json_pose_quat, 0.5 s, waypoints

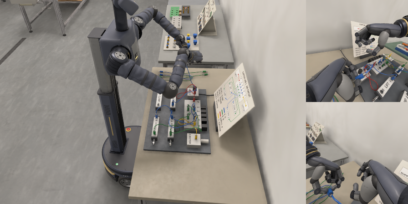R 487 201 248, -1 43 -90, 82 52 23, 12, tips 18 27 106, 18 64 107, 6 44 74, -10 40 66, -22 39 59. L 423 240 181, -19 -74 -64, -97 24 2, 2, tips 18 -33 107, 19 -57 107, 7 -44 64, -10 -43 57, -21 -41 52. Base. Camera 508 -1379 1250, -16 73 -66, 98 17 -4
{"right": {"position": [0.487, 0.201, 0.248], "rotation": [0.109, -0.452, -0.864, -0.193], "gripper": 0.012, "thumb": [0.018, 0.027, 0.106], "index": [0.018, 0.064, 0.107], "middle": [0.006, 0.044, 0.074], "ring": [-0.010, 0.040, 0.066], "little": [-0.022, 0.039, 0.059]}, "left": {"position": [0.423, 0.240, 0.181], "rotation": [0.338, 0.565, -0.710, 0.252], "gripper": 0.002, "thumb": [0.018, -0.033, 0.107], "index": [0.019, -0.057, 0.107], "middle": [0.007, -0.044, 0.064], "ring": [-0.010, -0.043, 0.057], "little": [-0.021, -0.041, 0.052]}, "base": [0.000, 0.000, 0.000]}

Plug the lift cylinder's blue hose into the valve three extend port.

{"right": {"position": [0.486, 0.201, 0.247], "rotation": [0.107, -0.452, -0.864, -0.193], "gripper": 0.010, "thumb": [0.018, 0.029, 0.107], "index": [0.018, 0.065, 0.108], "ring": [-0.011, 0.041, 0.066], "little": [-0.021, 0.039, 0.059]}, "left": {"position": [0.467, 0.227, 0.194], "rotation": [0.371, 0.616, -0.597, 0.356], "gripper": 0.000, "thumb": [0.018, -0.036, 0.105], "index": [0.020, -0.053, 0.105], "middle": [0.007, -0.045, 0.064], "ring": [-0.010, -0.043, 0.056], "little": [-0.021, -0.042, 0.051]}}
